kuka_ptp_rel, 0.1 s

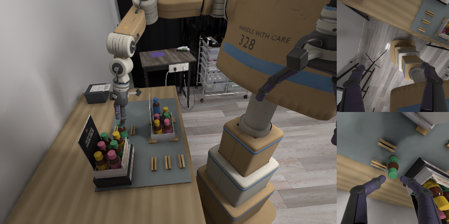R joints 93 28 -119 77 -53 -3 49, 517 -279 125, 26 1 -96, -3 100 0, 32, tips 0 -24 146, 0 24 147. L joints 137 31 -96 138 -70 40 -68, 242 192 376, 0 0 -100, 0 -100 0, 126, tips 0 75 146, 0 -74 147. Torso joints 645. Base. Camera 564 300 591, -34 -70 -63, -88 47 -4

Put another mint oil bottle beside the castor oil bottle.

R: PTP_REL {A1 -0.62, A2 -0.23, A3 -0.06, A4 -0.56, A5 0.44, A6 -0.16, A7 -0.24}
R: GRIP(21.6)
R: SET_thumb({thumb_x 0.0, thumb_y 1.2, thumb_z 0.0})
R: SET_index({index_x 0.0, index_y -1.0, index_z 0.0})
